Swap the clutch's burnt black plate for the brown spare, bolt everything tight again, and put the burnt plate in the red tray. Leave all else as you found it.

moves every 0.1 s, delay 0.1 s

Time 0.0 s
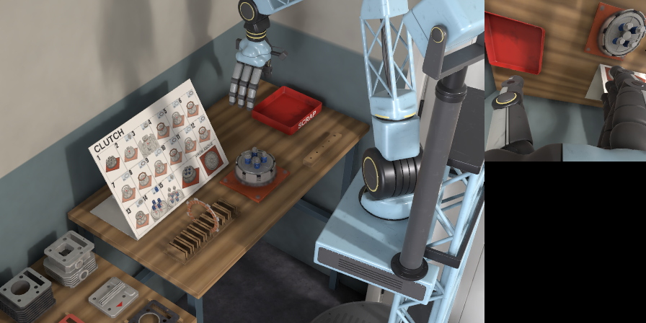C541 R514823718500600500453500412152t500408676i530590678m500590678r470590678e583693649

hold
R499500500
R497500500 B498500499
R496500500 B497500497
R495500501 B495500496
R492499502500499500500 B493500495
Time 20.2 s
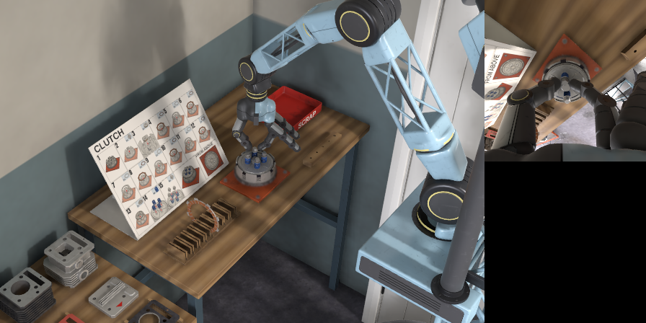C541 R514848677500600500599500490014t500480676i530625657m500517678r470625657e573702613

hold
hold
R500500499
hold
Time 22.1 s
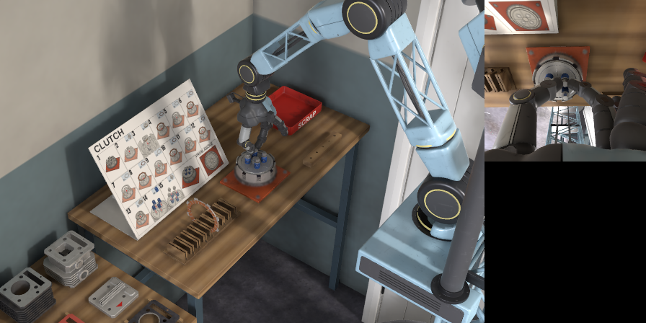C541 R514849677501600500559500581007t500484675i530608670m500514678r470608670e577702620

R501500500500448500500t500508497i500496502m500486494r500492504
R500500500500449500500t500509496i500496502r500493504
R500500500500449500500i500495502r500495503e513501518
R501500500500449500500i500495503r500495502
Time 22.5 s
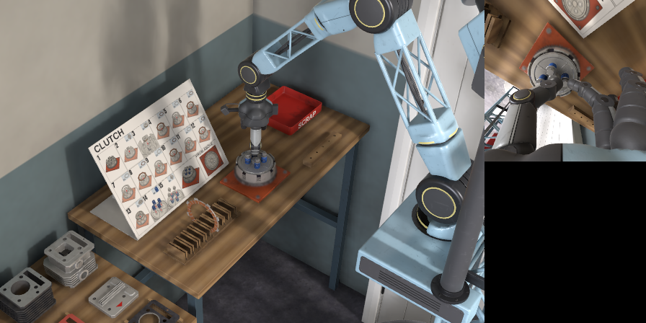C541 R514849677500600500490500600007t500484676i530603673m500514678r470599674e582701625

R500500500500449500500i500495503
R500500500500449500500i500495502r500498501
R501500500500449500500i500498501r500499500
R501500500499449500500
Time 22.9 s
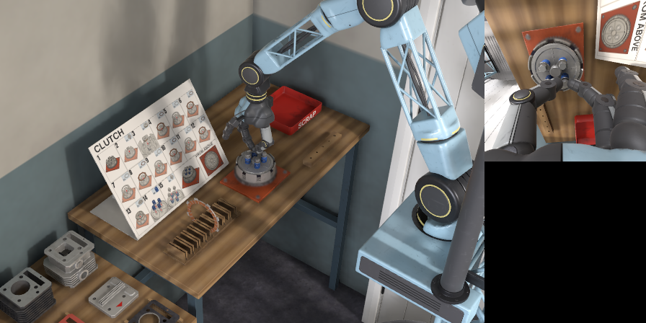C541 R514849677500600501426499568007t500484676i530597676m500514678r470595676e587702632

R500501500499449499500i500498500
R500501500500449499500
R501500500500448500500
R501500500500448500500
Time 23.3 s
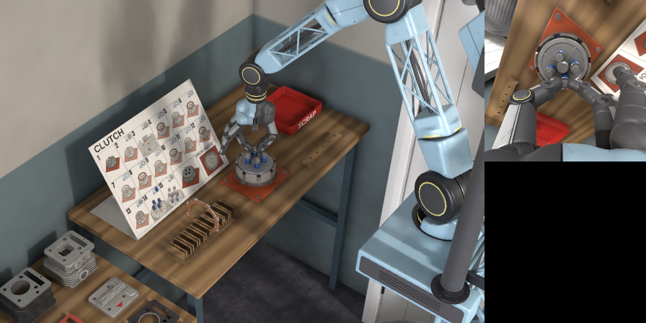C541 R514849677500600500400500502007t500483675i530594676m500514677r470594676e591703638

R501501500500449500500e513506520
R500501500500449500500
R501500500500449500500
R500500500500449500500
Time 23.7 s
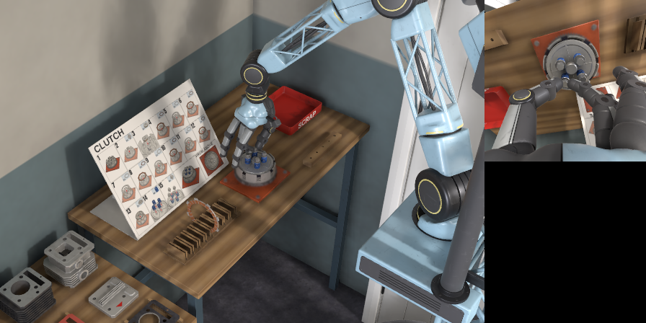C541 R514849677500600500424500435007t500484675i530594676m500514677r470594676e597705646

R500501500501449500500
R500501500501449500500
R500500500500449499500
R500500501500449499500e514514524
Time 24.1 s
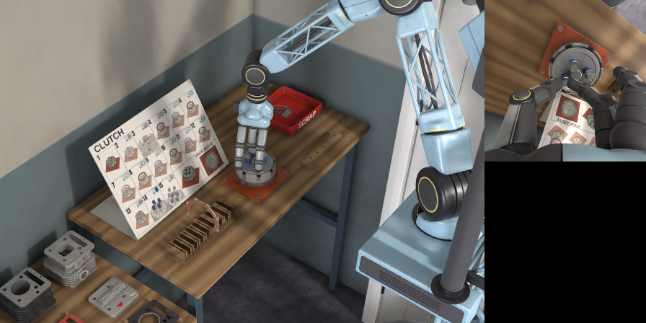C541 R514849677500600500487500401007t500483675i530594676m500513677r470594676e602708653

R500500501500455500500
R500500500500473501500
R500500500500490500500
hold
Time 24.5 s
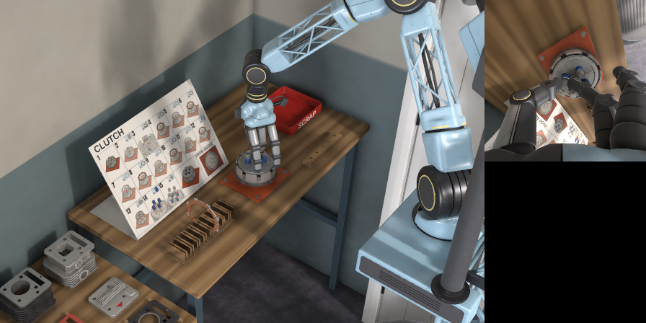C541 R514849677500600499536499407007t500484675i530594676m500514677r470594676e607713661

hold
R500499500t500506498m500491497
R500497500t500501499m500498499
R500496500t500499500m500501500
R500495500501504500500
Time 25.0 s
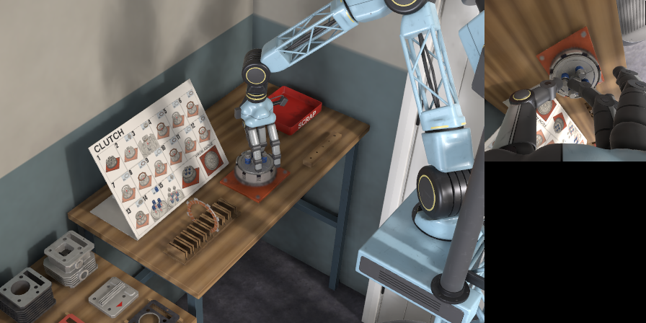C541 R514849677500600499538499407008t500483676i530594676m500514678r470594676e607713661

R500496500500520500500t500499500
R500499499500539500500t500498500m500501500
R500500500500549500500i500509496m500502500r500509496
R500500500500551500500t500498500i500514493r500514493
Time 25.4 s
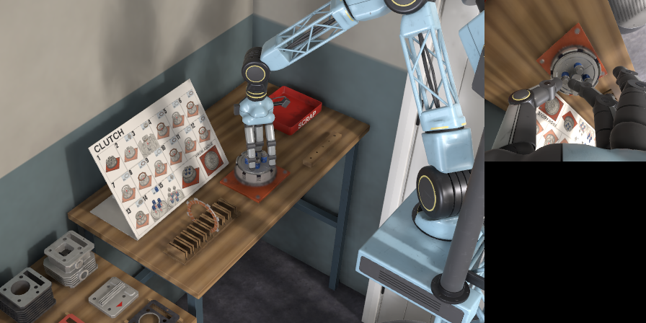C541 R514847677500600500511500401009t500482675i530594676m500515678r470594676e605710657

R500500500500551500500i500514492r500516491
R501500500500552500500i500515491m500501500r500516490
R500499499500551500500i500513491r500514491
R500499500500551500500i500511493r500511492e489493484
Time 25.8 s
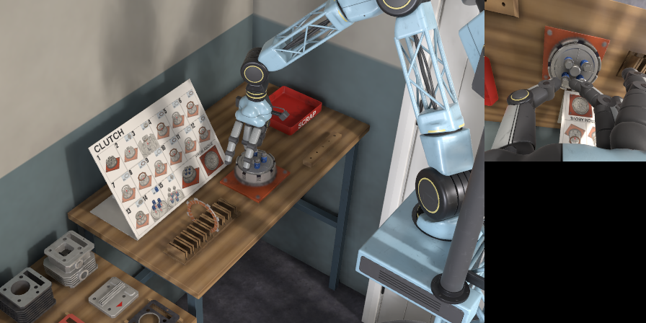C541 R514847677500600500442500418013t500480675i530609668m500517678r470610668e599706648

R500500500500551500500i500509493r500508493
R500500500500551500500i500507495r500504496
R500500499500551500500i500504496m500501500
R500499500500551500500r500508493
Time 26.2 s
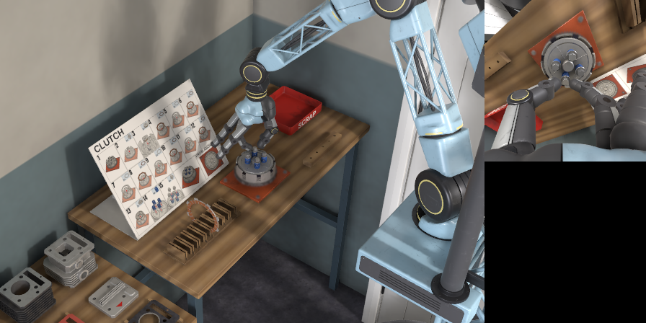C541 R514847677500600500403500477014t500480675i530622659m500517678r470618662e595703641

R500499501500551500500i500501499
R500499500500551500500r500505496
R500500499500551500500
R500500500500551500500
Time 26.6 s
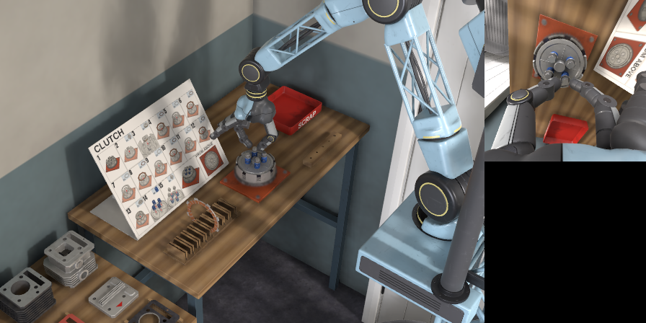C541 R514847677500600500412500548014t500480675i530624657m500518678r470625657e590701634

R500500500500551500500
R500500500500550500500
R500500500500549500500e492499488
R500500500500549500500
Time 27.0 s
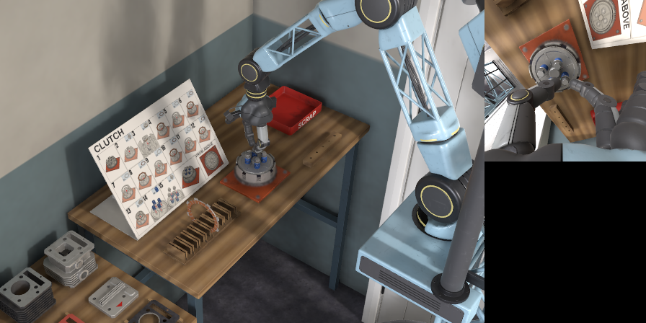C541 R514847677500600500466500594014t500480675i530624657m500518678r470624657e585701628

R501500500500549500500
R500500499500549500500
R500500499500549500500
R500500500500549500500
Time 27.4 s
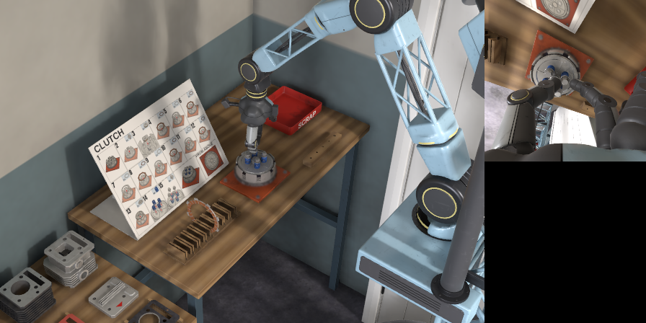C541 R514847677500600500534500594014t500480675i530624657m500518678r470624657e581701623

R500500500500549500500
R500500500500549500500
R500500500500549499500
R500501500500550499500
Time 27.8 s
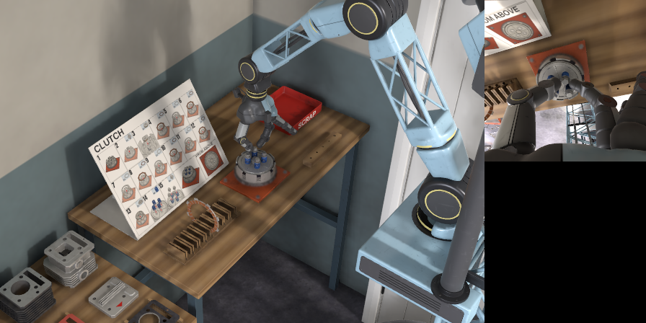C541 R514847677500600500587500550014t500480675i530624657m500518678r470624657e577701617

R500502500500549500500e490503489
R500504500500534500500
R501505501500515500500
R500504500
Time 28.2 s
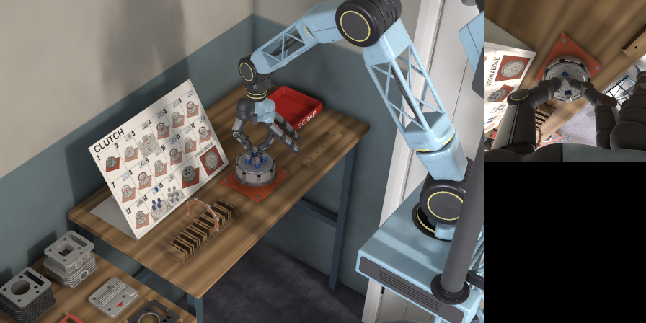C541 R514848677500600500599500489014t500480675i530624657m500518678r470624657e573702613

hold
hold
R500500500500500500500
hold
Rt500502500m500498500
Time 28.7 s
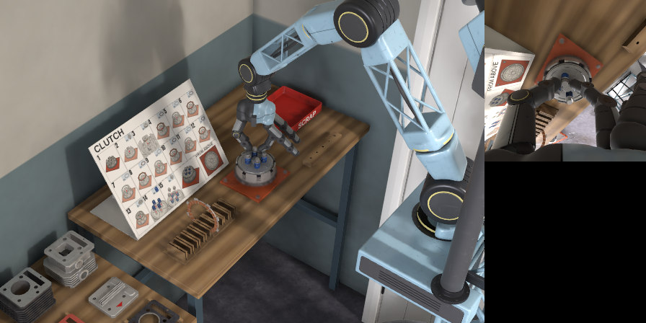C541 R514849677500600500599500486014t500480675i530624657m500518678r470624657e572702613

R500499500t500504500m500496500
hold
Rt500499500m500496500
R500500501t500501500m500499500
Rt500504498i500497503m500493497r500498502
R500500500500493500500t500509497i500493506m500488495r500494505
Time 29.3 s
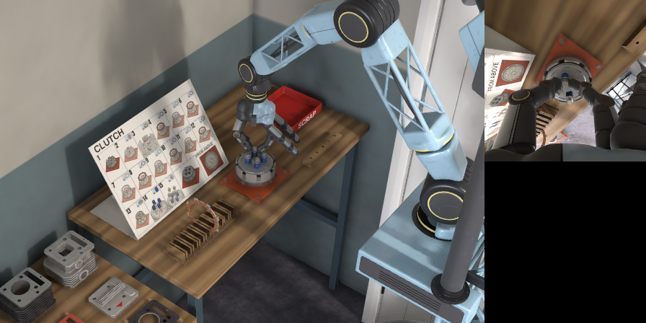C541 R514849677500600500599500486010t500482676i530624657m500515678r470624657e572702613

R500500500500474500500t500509496m500486494r500493506
R500500500500457500500t500509497i500492506r500492506
R500499500500449500500i500492506r500492506
R500499500500449500500i500492506r500492506
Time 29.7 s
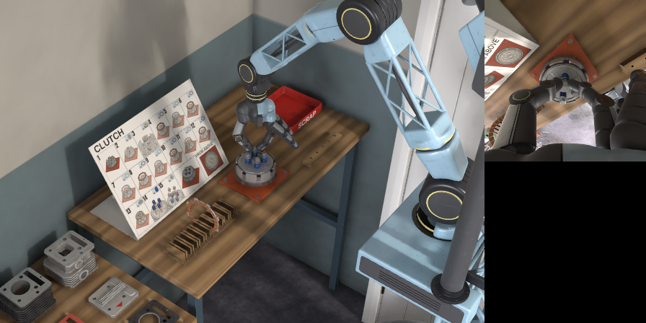C541 R514849677500600500596500527007t500483675i530616664m500514677r470617664e574702615

R500500500500449501500i500492505r500492505
R500500500500449501500i500492505r500492505
R500499500500449500500i500492505r500492505
R500500500500449500500i500492505r500492505
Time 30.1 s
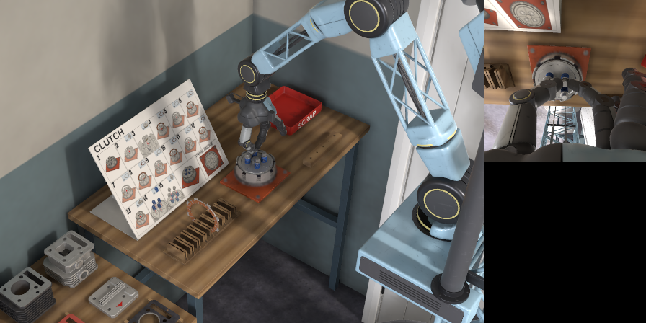C541 R514849677500600500554500584007t500484675i530607670m500514677r470607670e578701621

R500500500500449500500i500492504r500492504e514500517
R500499500500448500500
R500500500500448500500
R500500500500449500500i500496501r500496502
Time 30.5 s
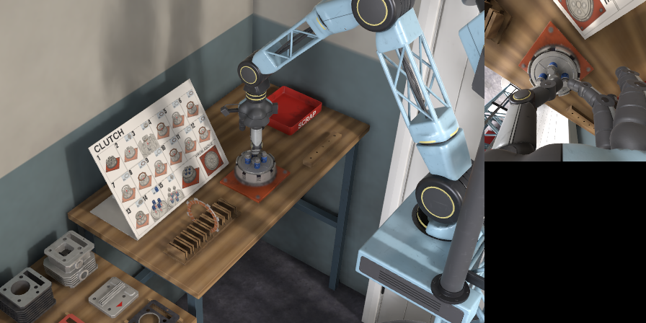C541 R514849677500600501484500599007t500484675i530598675m500514677r470598675e583701627

R501500500499449500500
R500500500499449500500
R500500500500449500500
R501500500500449500500
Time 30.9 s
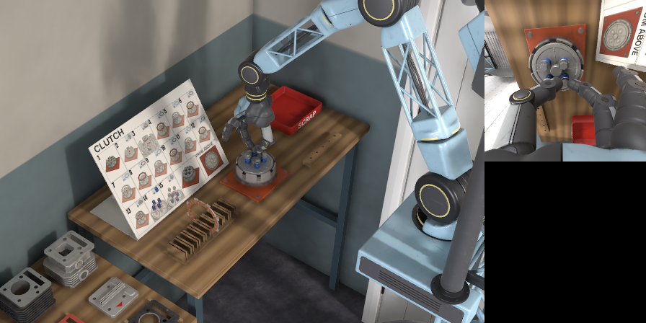C541 R514849677500600500423500563007t500484676i530594676m500514677r470595676e588702633

R500500500500449500500
R500500500500449500500
R500500500500449500500e514505520
R500500500500449500500
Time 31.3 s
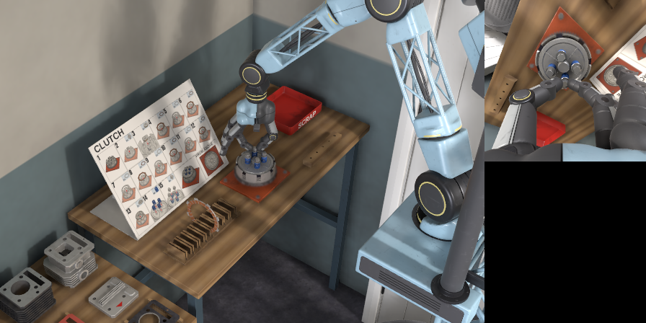C541 R514849677500600500400500496007t500484675i530594676m500514677r470595677e592703639

R500500501500449500500
R500500500500449500500
R500500500500449500500
R500500500500449500500
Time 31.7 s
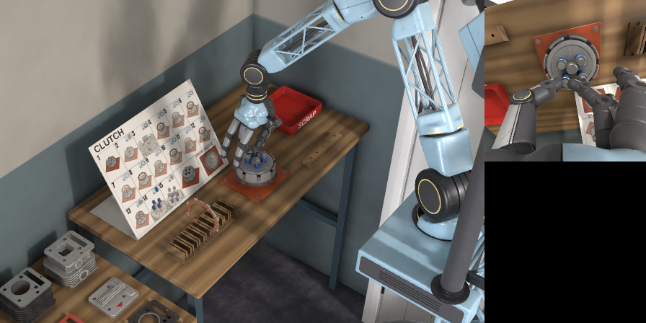C541 R514849677500600500428500431007t500484676i530594676m500514677r470595677e598706647

R500500500500449500500
R500500500500449500500
R500500500500449500500
R500500500501449500500e514514524
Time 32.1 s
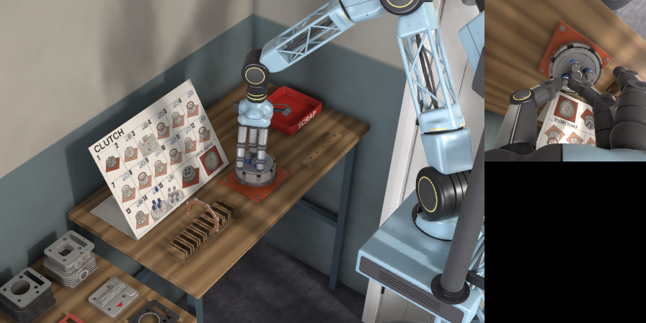C541 R514849677500600500492500400007t500484676i530594676m500514677r470595677e603709655

R500500500501459500500
R500500501500479500500
R500500500500494500500
hold
